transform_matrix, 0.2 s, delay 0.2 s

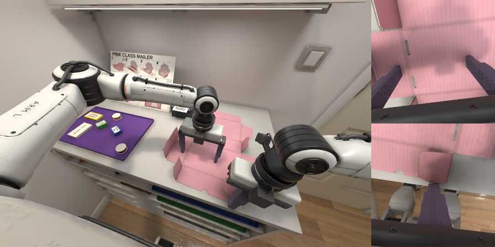R 291 -75 35, -9 16 -98, -7 -99 -15, 0. L 437 57 15, 1 0 -100, -4 -100 0, 127. Base. Head 17 43. Camera 148 25 452, 70 22 -68, 30 -95 0
right matrix: 0.994 -0.070 -0.089 0.291 -0.055 -0.986 0.157 -0.075 -0.098 -0.151 -0.984 0.035; gripper: 0.000
left matrix: 0.999 -0.041 0.008 0.437 -0.041 -0.999 -0.001 0.057 0.008 0.000 -1.000 0.015; gripper: 0.127
base: 0.000 0.000 0.000
head: 0.302 0.751

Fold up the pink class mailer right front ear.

right matrix: 0.984 -0.067 -0.167 0.279 -0.057 -0.997 0.060 -0.098 -0.170 -0.050 -0.984 0.038
left matrix: 0.999 -0.038 0.003 0.436 -0.038 -0.999 0.000 0.058 0.003 0.000 -1.000 0.007; gripper: 0.128
head: 0.300 0.750
